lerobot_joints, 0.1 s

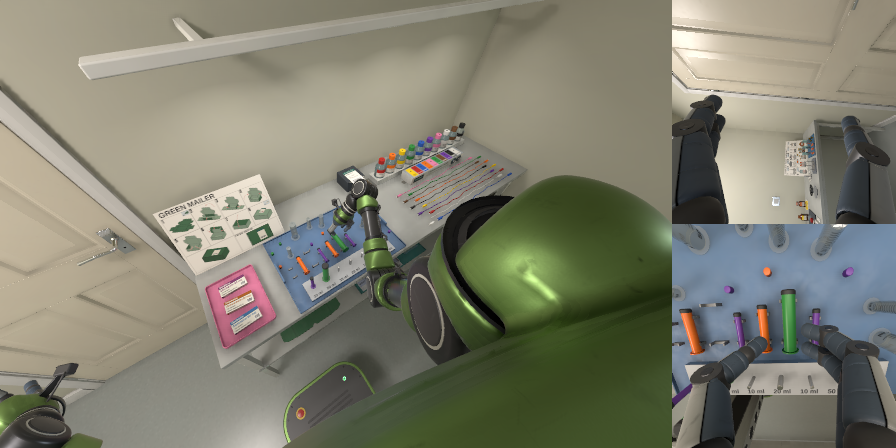R joints 27 20 83 45 -111 71, 571 -369 126, 19 5 -98, 5 -100 -4, 37, tips 0 -27 145, 12 27 146, -12 27 147. L joints 34 -12 143 0 -80 0, 467 482 389, 83 56 0, 0 0 -100, 126, tips 0 75 145, 12 -74 147, -12 -74 147. Torso joints 750. Base. Head -33 52. Camera 96 -42 899, 52 -34 -78, -55 -84 0
{"right_j1.pos": 26.9, "right_j2.pos": 19.8, "right_j3.pos": 83.4, "right_j4.pos": 44.7, "right_j5.pos": -111.4, "right_j6.pos": 70.6, "right_grip.pos": 29, "right_thumb_x.pos": 0.0, "right_thumb_y.pos": -27.3, "right_thumb_z.pos": 145.1, "right_index_x.pos": 11.5, "right_index_y.pos": 26.8, "right_index_z.pos": 146.4, "right_middle_x.pos": -11.5, "right_middle_y.pos": 26.7, "right_middle_z.pos": 146.6, "left_j1.pos": 34.5, "left_j2.pos": -12.4, "left_j3.pos": 142.6, "left_j4.pos": 0.4, "left_j5.pos": -80.2, "left_j6.pos": -0.3, "left_grip.pos": 100, "left_thumb_x.pos": 0.0, "left_thumb_y.pos": 75.2, "left_thumb_z.pos": 145.4, "left_index_x.pos": 11.5, "left_index_y.pos": -74.1, "left_index_z.pos": 146.5, "left_middle_x.pos": -11.5, "left_middle_y.pos": -74.1, "left_middle_z.pos": 146.5, "t1.pos": 749.6, "forward.pos": 0.0, "left.pos": 0.0, "turn_left.pos": 0.0, "pan.pos": -33.2, "tilt.pos": 51.6}

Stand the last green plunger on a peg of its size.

{"right_j1.pos": 24.6, "right_j2.pos": 25.2, "right_j3.pos": 69.4, "right_j4.pos": 38.7, "right_j5.pos": -108.7, "right_j6.pos": 72.2, "right_grip.pos": 29, "right_thumb_x.pos": 0.0, "right_thumb_y.pos": -27.2, "right_thumb_z.pos": 145.0, "right_index_x.pos": 11.5, "right_index_y.pos": 26.4, "right_index_z.pos": 146.4, "right_middle_x.pos": -11.5, "right_middle_y.pos": 26.8, "right_middle_z.pos": 146.6, "left_j1.pos": 34.5, "left_j2.pos": -12.4, "left_j3.pos": 142.7, "left_j4.pos": 0.4, "left_j5.pos": -80.2, "left_j6.pos": -0.3, "left_grip.pos": 100, "left_thumb_x.pos": 0.0, "left_thumb_y.pos": 75.2, "left_thumb_z.pos": 145.4, "left_index_x.pos": 11.5, "left_index_y.pos": -74.1, "left_index_z.pos": 146.5, "left_middle_x.pos": -11.5, "left_middle_y.pos": -74.1, "left_middle_z.pos": 146.5, "t1.pos": 749.6, "forward.pos": 0.1, "left.pos": 0.0, "turn_left.pos": 0.0, "pan.pos": -33.2, "tilt.pos": 51.6}
